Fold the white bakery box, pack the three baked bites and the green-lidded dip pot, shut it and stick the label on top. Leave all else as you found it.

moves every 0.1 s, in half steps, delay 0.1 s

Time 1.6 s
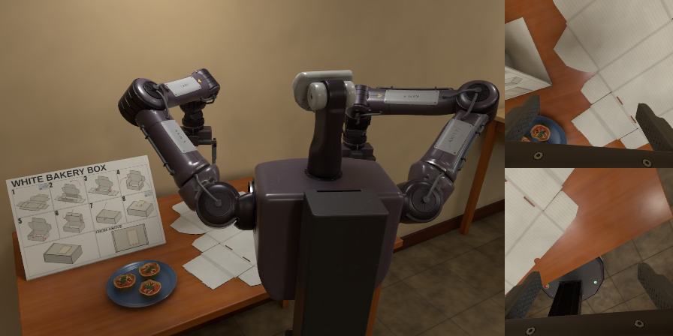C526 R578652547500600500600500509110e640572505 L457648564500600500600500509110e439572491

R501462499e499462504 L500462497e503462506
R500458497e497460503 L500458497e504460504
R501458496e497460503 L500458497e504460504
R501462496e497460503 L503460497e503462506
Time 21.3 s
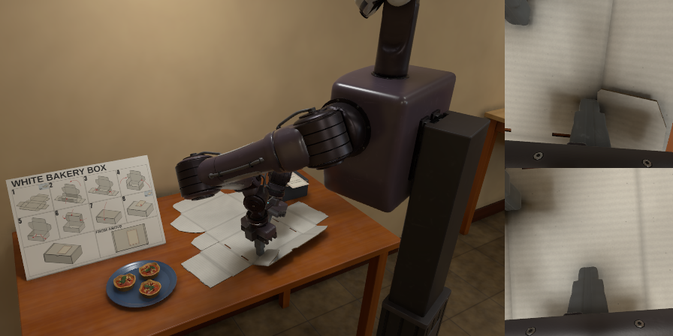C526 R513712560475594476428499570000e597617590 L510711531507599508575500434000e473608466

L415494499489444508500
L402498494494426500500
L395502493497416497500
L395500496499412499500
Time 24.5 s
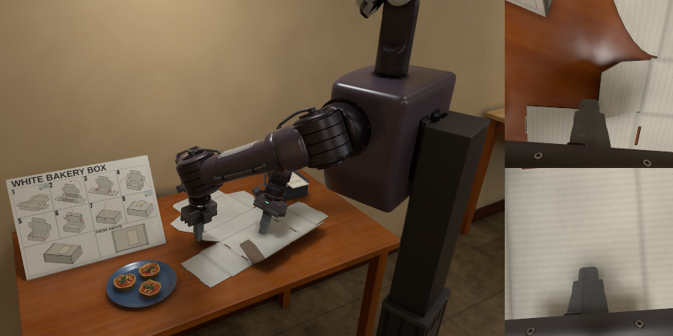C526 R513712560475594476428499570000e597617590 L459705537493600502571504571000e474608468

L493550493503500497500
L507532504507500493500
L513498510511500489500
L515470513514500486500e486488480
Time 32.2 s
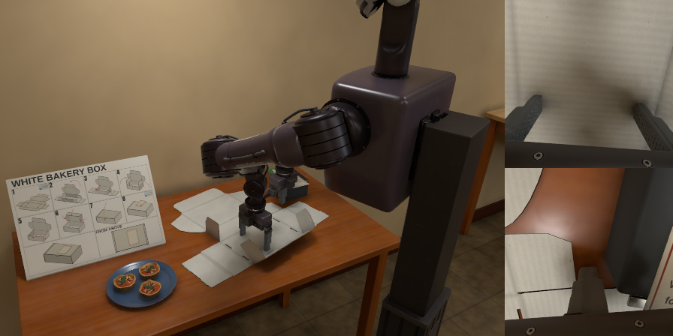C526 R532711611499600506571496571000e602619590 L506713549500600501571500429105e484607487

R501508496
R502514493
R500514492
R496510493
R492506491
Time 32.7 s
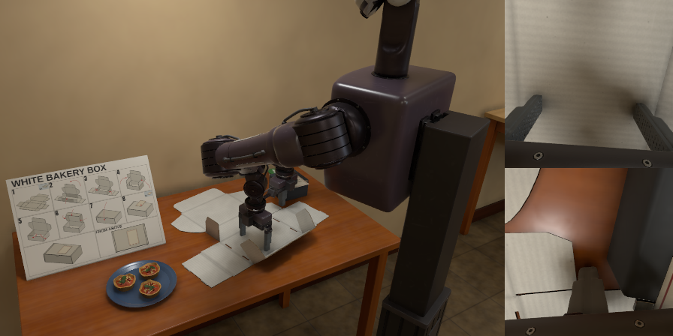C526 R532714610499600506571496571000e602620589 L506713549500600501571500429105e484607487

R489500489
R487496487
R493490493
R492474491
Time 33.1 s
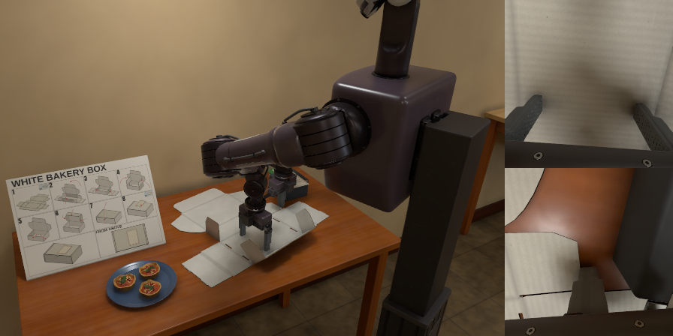C526 R531713609500600507571496570000e601620589 L506713549500600501571500429105e484607487

R489460489
R483454483
R483456483499500501500
R497484497
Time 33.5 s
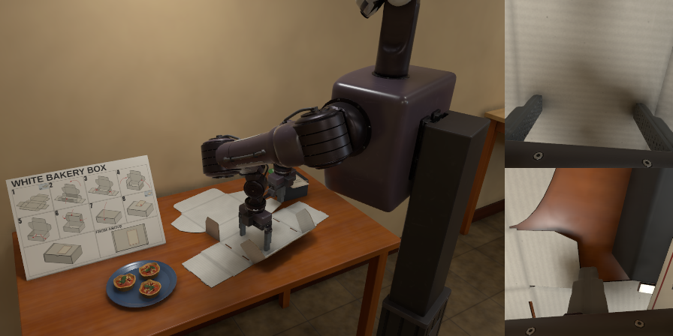C526 R530705607500600507571495570000e601618590 L506713549500600501571500429105e484607487

R517518514
R517542514499500501500
R506548503496500504500
R492524491493500510500
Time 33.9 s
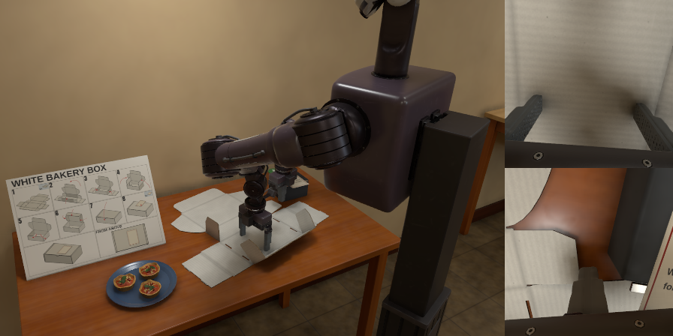C526 R532710609499600505571497571000e602620589 L506713549500600501571500429105e484607487

R486492486490500513500
R480464483487500515500
R472450474484500515500
R464450466487500513500
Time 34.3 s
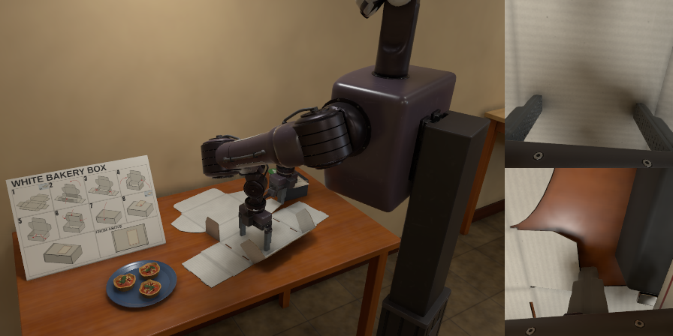C526 R530708607490599497571509570000e606619590 L506713549500600500571500429105e484607487

R455458457493500510500
R440472450494500508500
R433488448496500504500
R431506455
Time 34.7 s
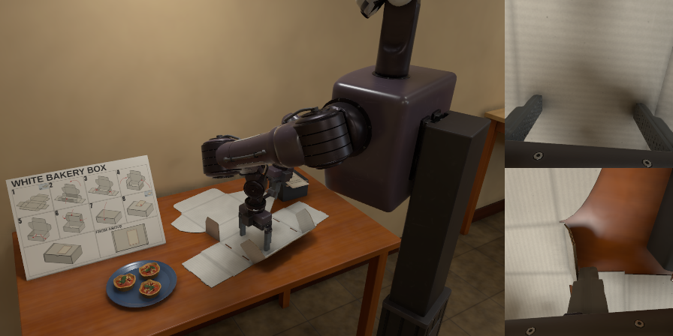C526 R520700598483598491570518569000e601620589 L506713549501600501571500429105e484607487

R435522462499500501500
R442534469491500508500
R448540478486500517500
R463538488486500517500
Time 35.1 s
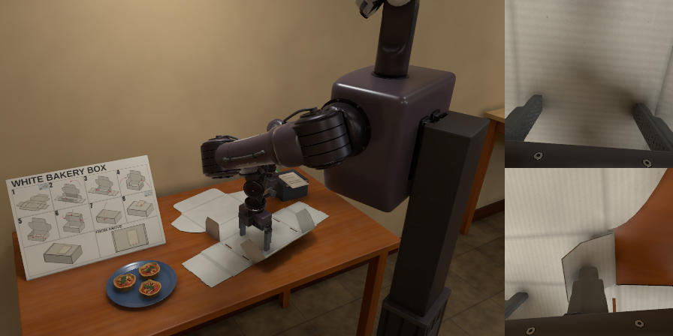C526 R506706591479597486569524568000e591623584 L506713549501600501571500429105e484607487

R477530497490500513500
hold
R496502504
R485492528506500492500
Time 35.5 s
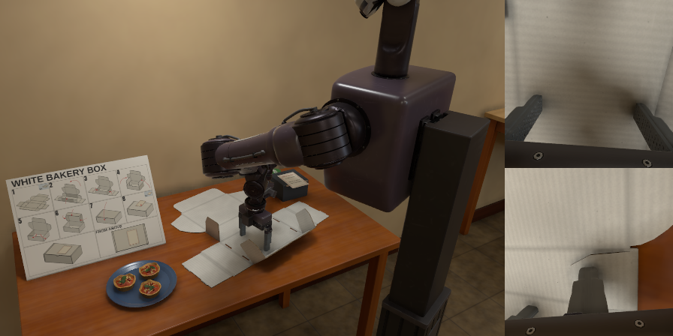C526 R502711590473594480567534567000e588623582 L506713549500600501571500429105e484607487

R478482558513500482500
R492480566517500478500
R515484561520500478500
R529492544526500478500
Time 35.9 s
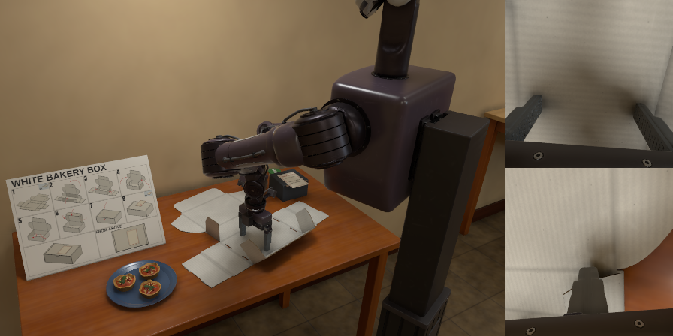C526 R500708602485598489570519569000e574615582 L506713549501600501571500429105e484607487

R529494524529500481500
R524490505519500488500e513496507
R520482489507500496500e522498514
R517468483503500503500
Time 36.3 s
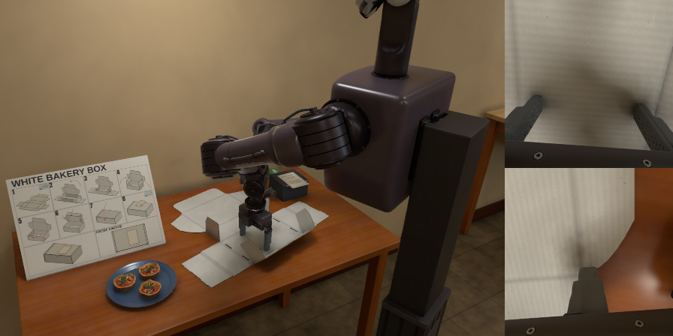C526 R505706606496600504571500571000e578614584 L506713549501600501571500429105e484607487

R520460478503500503500
R530456471503500503500
R539458460503500503500
R546468453503500503500
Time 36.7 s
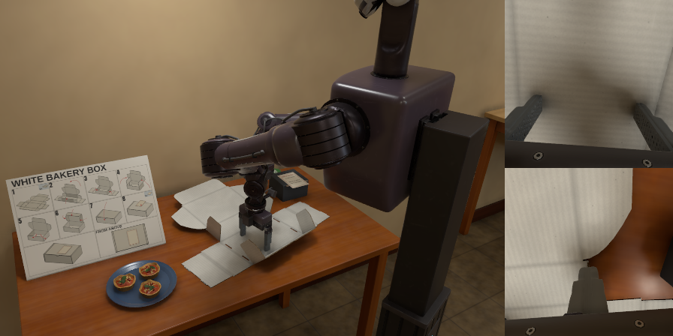C526 R510696602493599508571500570000e590615589 L507713548500600501570500429105e484607487

R552482444503500503500e552494519
R552498441501498501500e546482522
R550510443500498500500e537482517
R545522448500500500500e528488512
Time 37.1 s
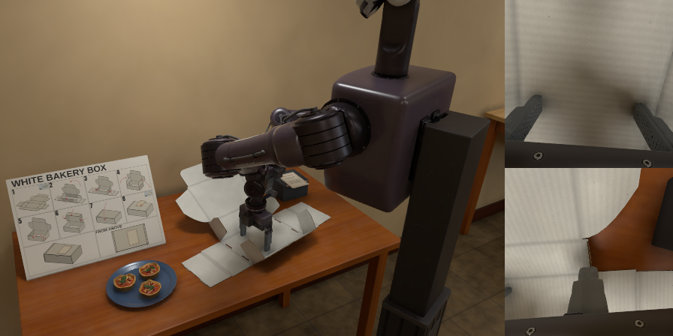C526 R519690592488599512571500570000e601612594 L507713548500600501570500428105e484607488

R539528454500500500500e525500503
R533534462500500500500e523510497
R526536469
R520534480
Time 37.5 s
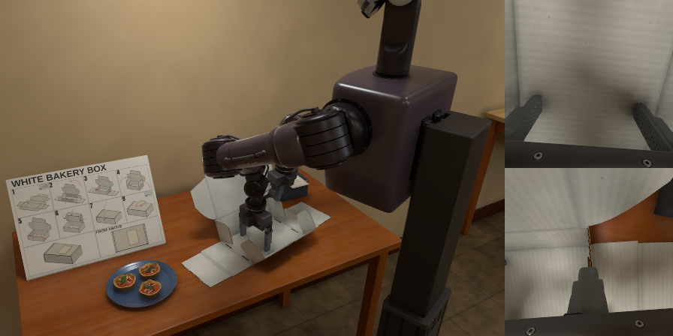C526 R527693583487598514571500570000e606612594 L507713548500600501570500428105e485607488

R514532486
R507526496
R500522503
R497518506
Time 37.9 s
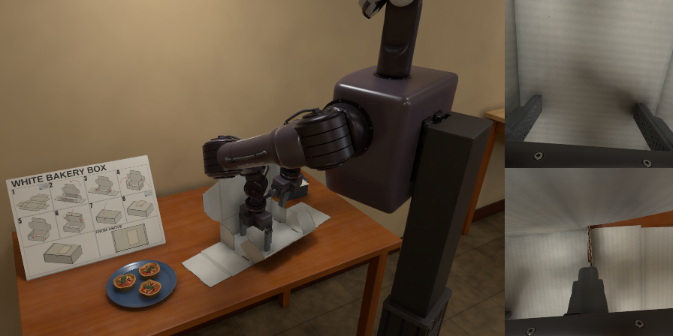C526 R530695579487598513571500570000e607613594 L507713548501600501570500428105e485607488

hold
R497518506
R504518499500504500500
R511518492 L502514490500498500465
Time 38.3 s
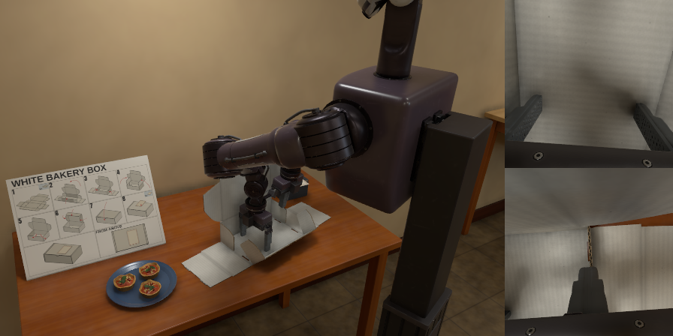C526 R530696579487598513571500570000e608614594 L507713548501600501570500429105e485607488

R510514493500504500500 L507478479
L513436465500500500500
L513406459500502500500e455452468
L508408445500502500500
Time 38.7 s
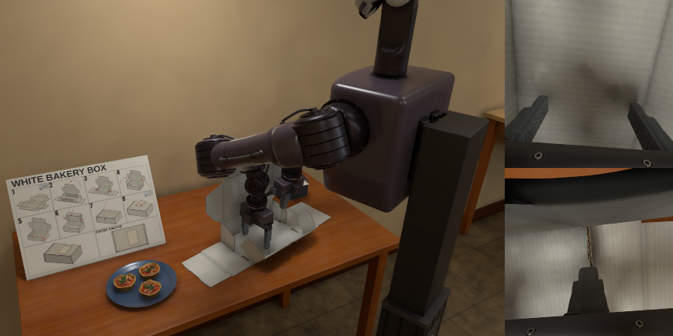C526 R531696578487598514573500569000e609614594 L508704544501600501570500428077e478602482

L497430425500502500500
L484458409
L477490411
L474514428
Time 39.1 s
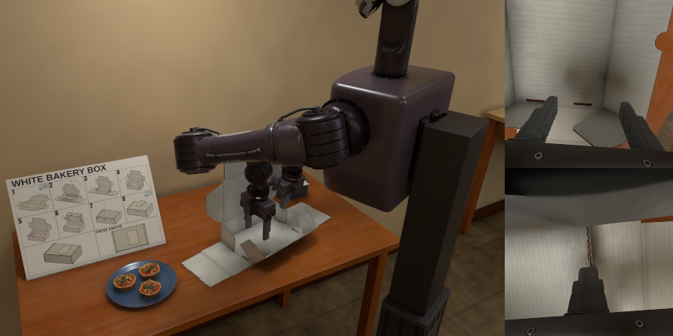C526 R531696578486598514573500568000e609614594 L506691527500600501568500427070e468596467

L475516466
L477506503
L477500525
L474502531
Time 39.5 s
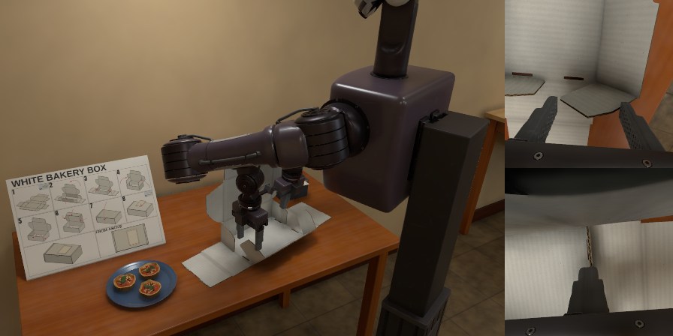C526 R531696578486598515573500568000e609614594 L501693522501600500569500427070e467596463

L473506532
L473510529
L474514528
L477516525
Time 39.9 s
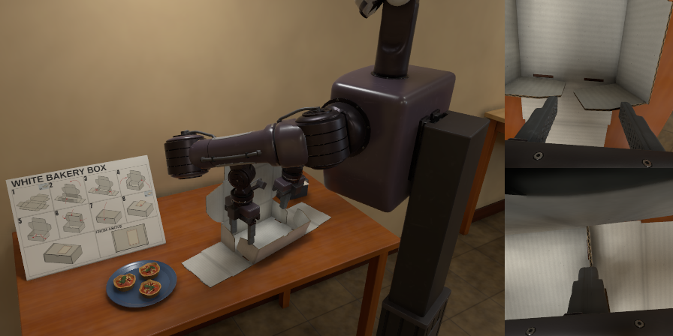C526 R531696578486598514573500568000e609614594 L495694528501600500568499427070e468596467

L484516518
R507508499 L493516510
R508494500 L500516503
R517478506497500497500 L503516497
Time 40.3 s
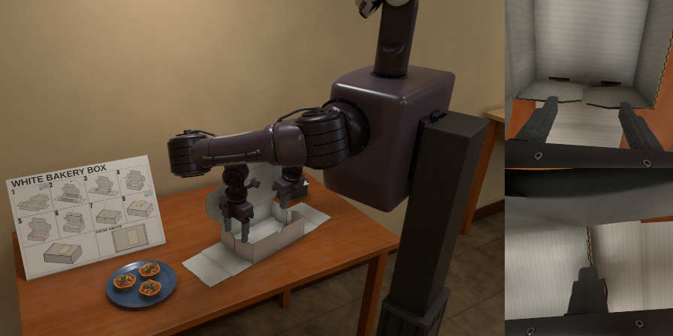C526 R532696578487598514573500568000e610613594 L492695532501600500568499427069e469596468

R535480530494500494500
R560496553490500490500
R573504560487500490500
R574508562490500490500
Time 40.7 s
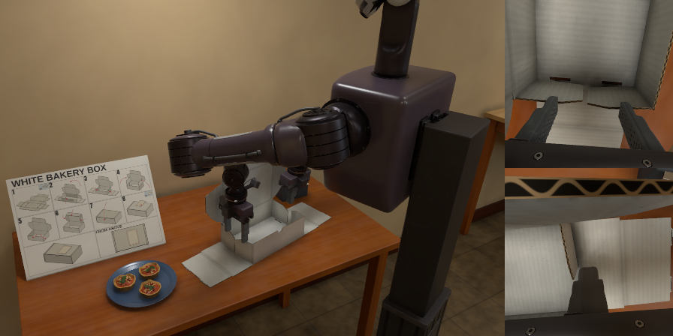C526 R541693586492599509573500568000e619608596 L491695532501600500568500427070e469596468

R574516562493500490500
R573524558494500491500
R570532555496500493500
R564540552499500493500
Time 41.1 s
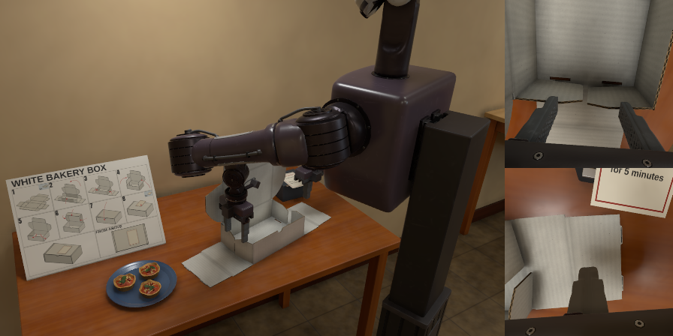C526 R558698599499600503573499569000e629604596 L491695532501600500568500427070e469596468

R550556537499500493500
R532566524e492512497
R514544509
R503512503
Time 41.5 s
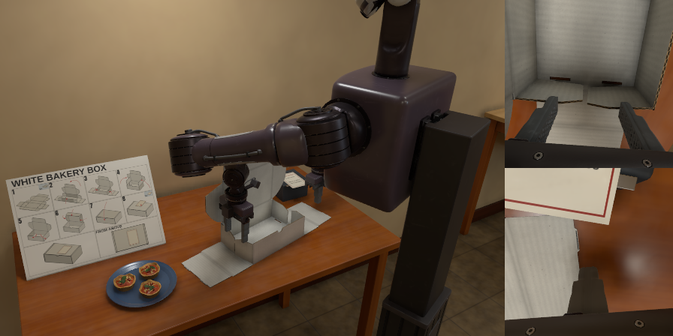C526 R567710607503600502573497569000e630605595 L491695532500600500568500427069e469596468

R500500497
hold
R500500497
R499508496
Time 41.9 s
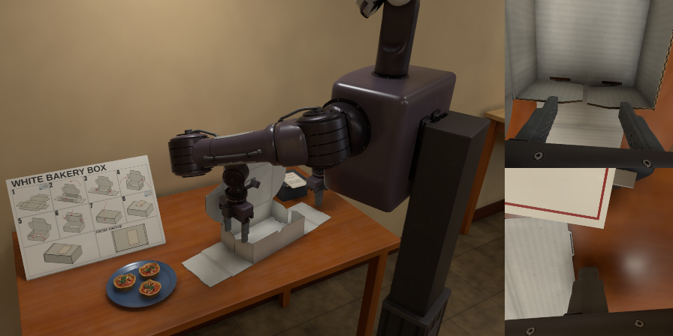C526 R567711607502600502573497569000e630605595 L491695532501600500568500427069e469596468

R496516496
R494516494
R493510493
R492504491
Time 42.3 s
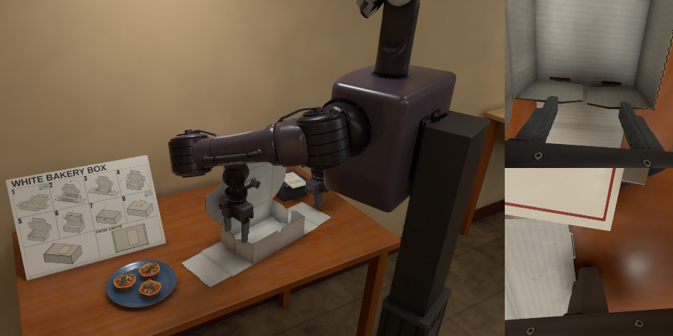C526 R567714607502600502573497569000e628607595 L491695532501600500568500427069e469596468

R487500487
R487496487
R492488491
R490474490
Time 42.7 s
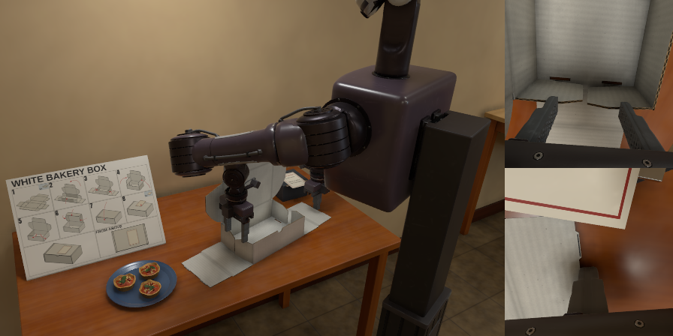C526 R566713606503600503573496568000e628607595 L491695532500600500568500427069e469596468

R489460489
R483454483
R479456481
R473460476
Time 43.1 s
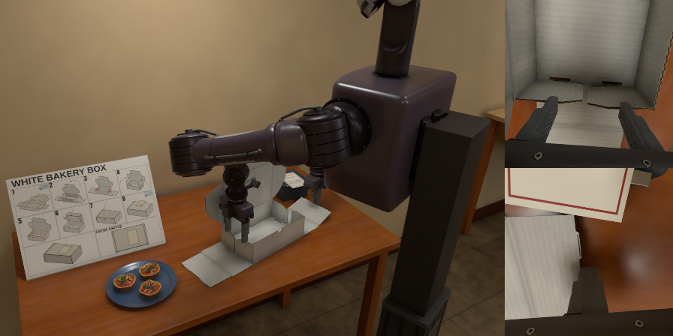C526 R564705604503600503573495568000e629605596 L492695532500600500568500427069e469596468

R475468477
R501504501
R529544527
R527562524497500503500
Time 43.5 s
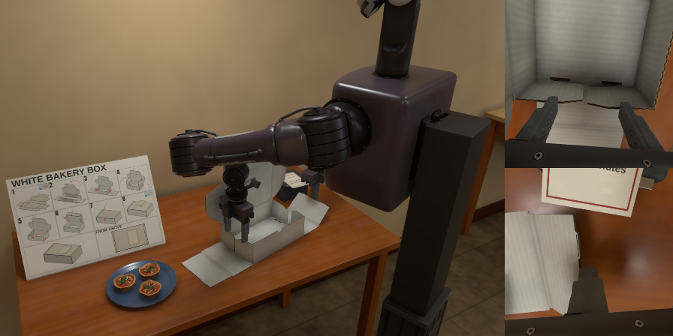C526 R564703604503600503573496569000e630605596 L492695532501600500568500427069e469596468

R510554507496500504500
R494524491493500507500
R486492486491500511500
R480464480487500515500
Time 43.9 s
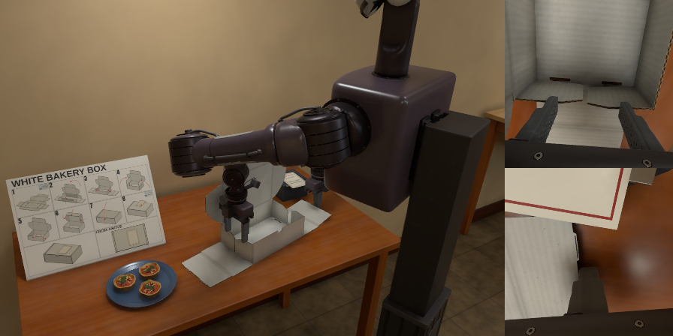C526 R566712606499600499573502569000e631606595 L492695532501600500568500427069e469596468

R474450473486500517500
R462450464488500514500
R454456456490498510500
R447472448489498511500
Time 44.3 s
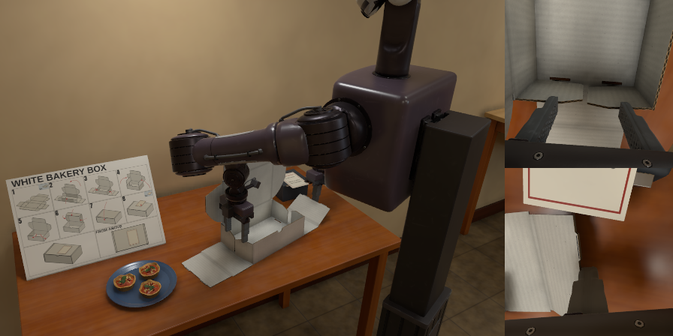C526 R561702602490599491572514568000e634602595 L492695532500600500568500427069e469596468

R448490450489500511500 L503518497
R462500461490500510500e490506501
R475510474491500508500 Le503502506
R487522487497500503500
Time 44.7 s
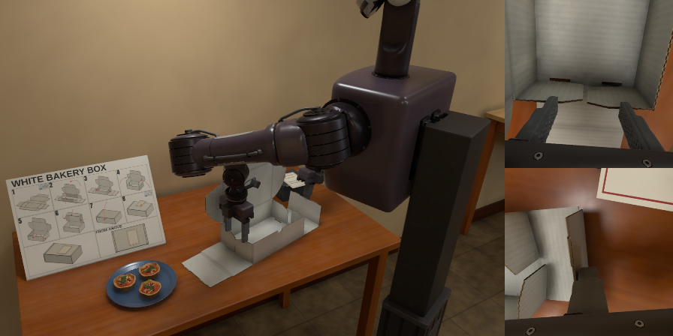C526 R552700593482597483570524567000e631604595 L492695532501600500568500427069e469596469

R497530494506500494500
R506540503516500485500
R510544507522500476500
R508542506523500475500
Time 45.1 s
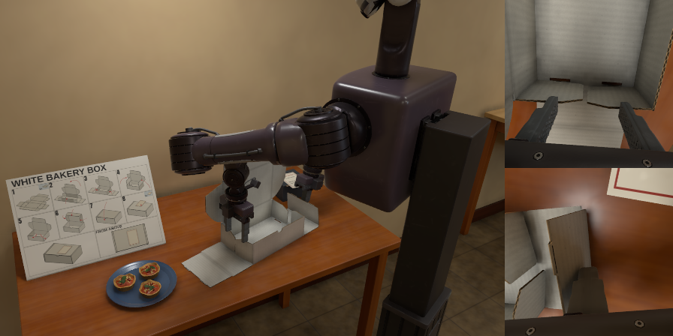C526 R552707593489599489572515568000e625609595 L492695532501600500568500427069e469595469

R504534504523500478500
R500522500516500485500
R496512496
R493504493
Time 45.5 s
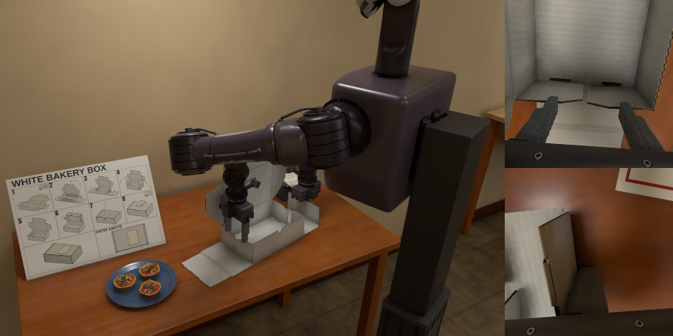C526 R553714593502600502573497569000e618613594 L492695532501600500568500427069e469595469

R490498490
R490490490
R492478491
R490468490
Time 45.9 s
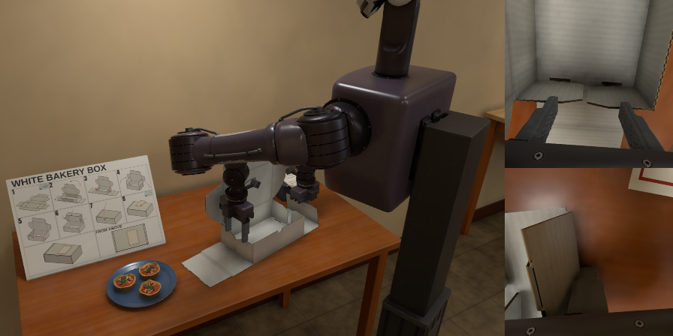C526 R552713593503600503573496569000e618613594 L492695532501600500568499427070e469595469

R487462487
R485458484
R480460483
R482474484
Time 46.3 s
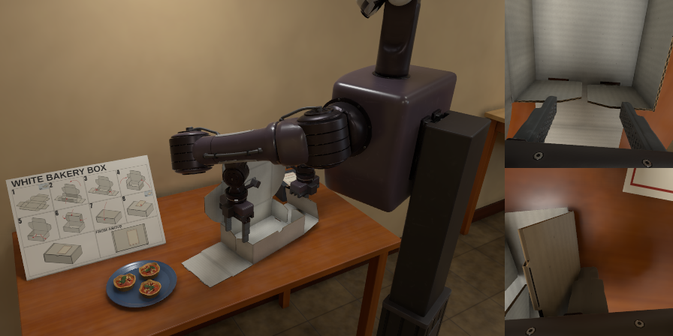C526 R551705592504600503573495569000e617611595 L492695532501600499568498427073e469595469

R485488487
L497520500503498503507
hold
hold
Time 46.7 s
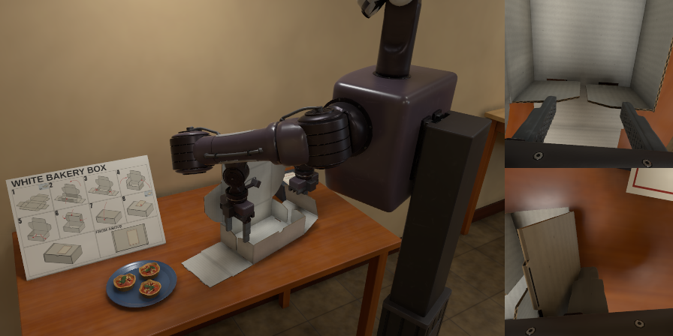C526 R550703591503600503573495569000e617611595 L493695532502600498568497427073e469595469

hold
hold
hold
hold
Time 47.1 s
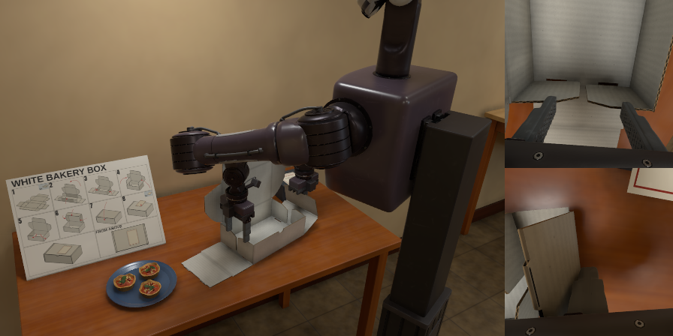C526 R550703591503600503573495569000e617611595 L493695532502600498568497427073e469595469

R485486487490500510500
R479474481483500520540
R486466486478500524540
R492462491476500527540
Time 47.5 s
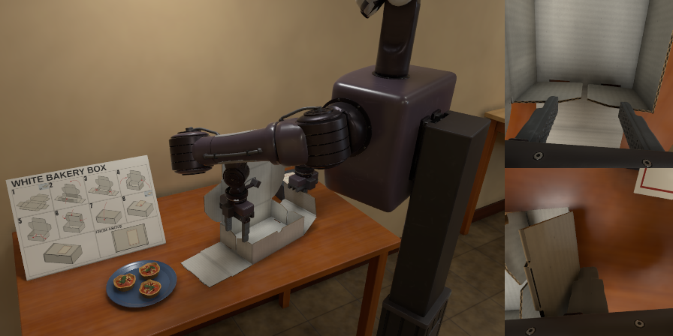C526 R547700588494600495573508568000e623608595 L492695533501600500568500427069e469595469

R494460494476500527540
R492460491474500528540
R485470484474500528532
R478484480476500527500
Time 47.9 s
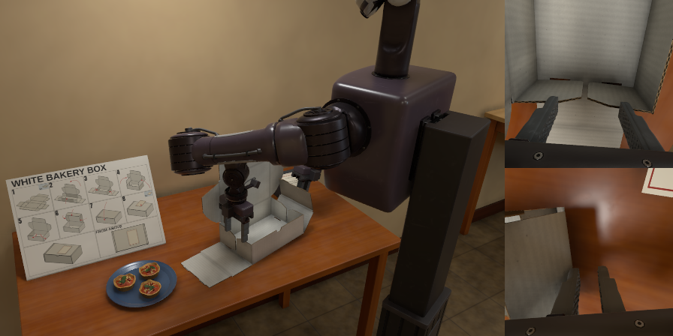C526 R546691587475594476568535564034e634603595 L492695532500600501568500427069e469595469

R471498473478500524500
R462508467483500520500e494512497
R460514461487500513500
R460518461
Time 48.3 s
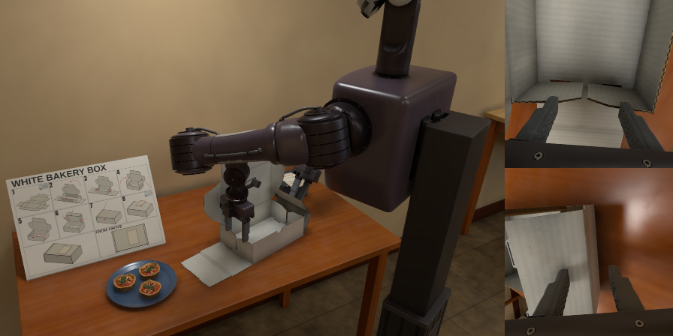C526 R539692581460584462561555557045e634606594 L492695533500600501568500427069e469596469

R469520466510502496500
R478518471526506489500
R486516483531506483500
R490518493534506481500
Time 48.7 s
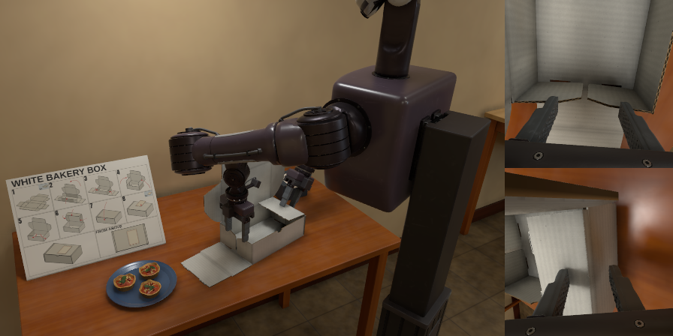C526 R533695574462588472564547561045e629610593 L492695533500600501568500427069e469596469

R490520498536504482500
R491522503536504482500
R493526504536504482500
R494528503534502484500
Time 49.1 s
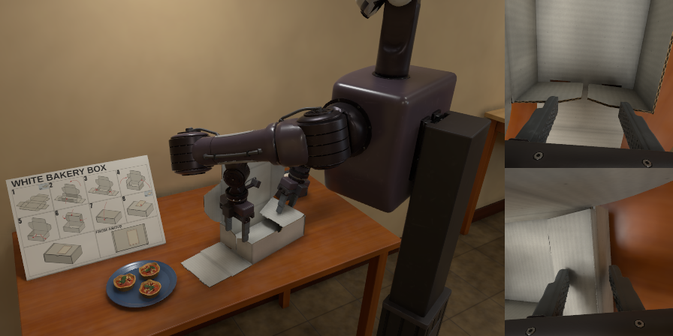C526 R531699574474596497571521567045e619615592 L492695533500600501569500427069e469596469

R494528506534502489500
R494530508533502496500
R498526513524500505500
R503518517517500509464
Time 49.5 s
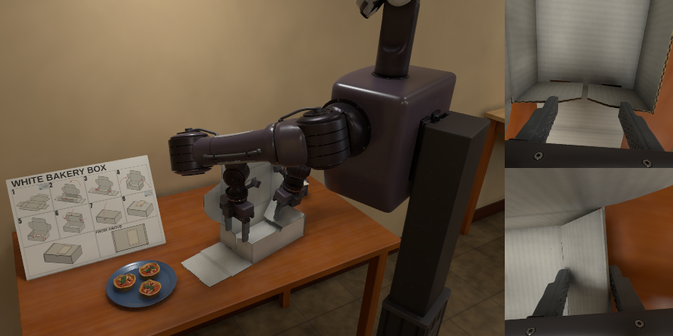C526 R530706575479596521572501569045e614619590 L492695533501600501569500427069e469596469

R508514520511500509500
R510512516506500506500
R508512511
R508510511 L500518492
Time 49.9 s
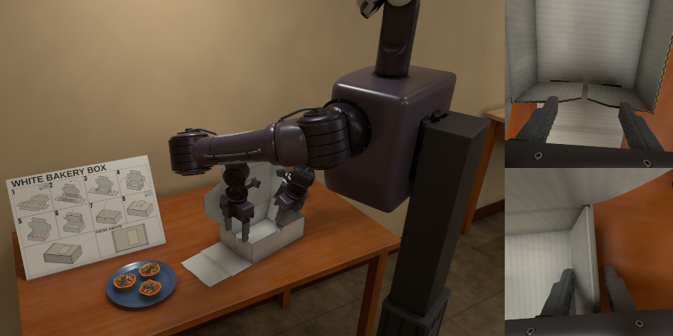C526 R530709578474593526572501569021e617618591 L492695533501600501569500427069e469596469

R504508507
hold
R503510503
R503512503
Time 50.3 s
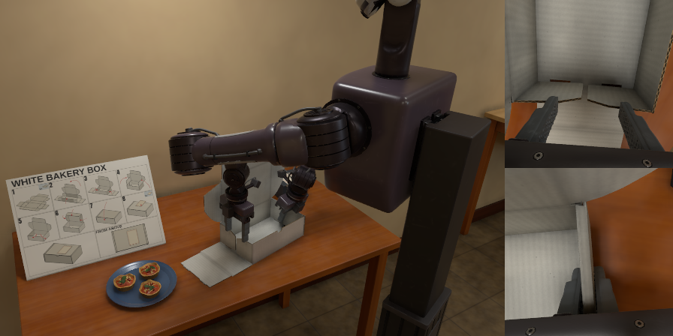C526 R531709579474593527572501569011e617618591 L492695533501600501569500427069e469596469

R503516503
R503518503e490500501
R503520503
R504524504
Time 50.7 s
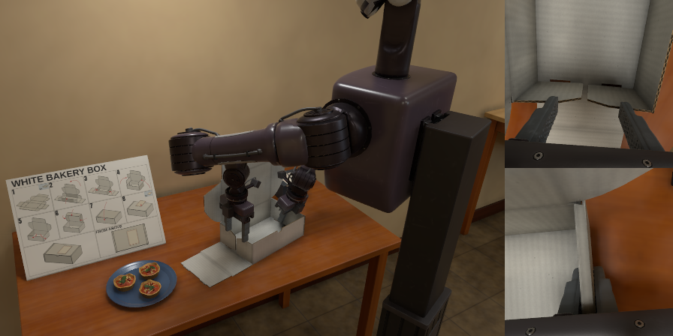C526 R531711579474593527572500569011e616618591 L492695533501600501569500427069e469596469

R504528504
R504532504501500499505
R504532504503500497500
R506532506506500494500
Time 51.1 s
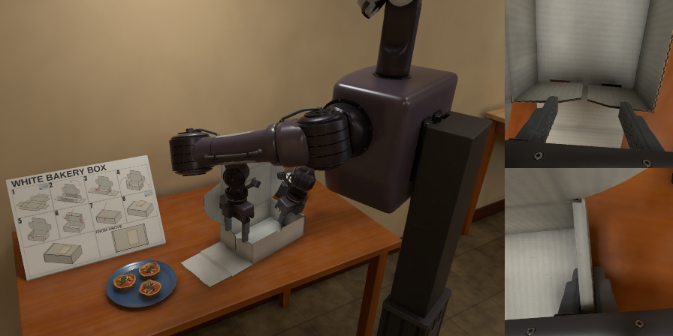C526 R531712579475593528573499568011e615619590 L492695533501600501569500427069e469596469

R506534506510498493500
R504534507510498493500
R503534506507500496500
hold
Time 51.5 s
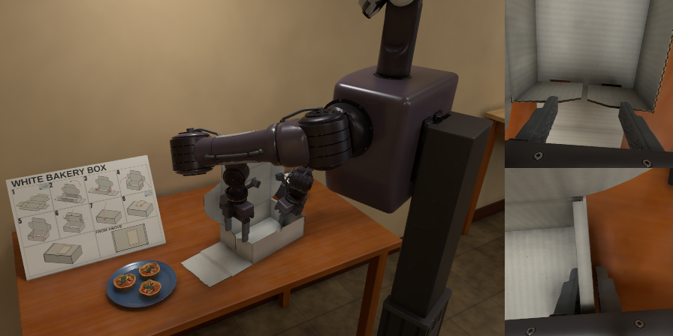C526 R532712579480593530572493569017e613620589 L492695533501600501569500427069e469596469

hold
R500524503500502506500 L502498490
R497514500496502513500 L499480482497494500460
R497512503498502510500 L481478463500472500460
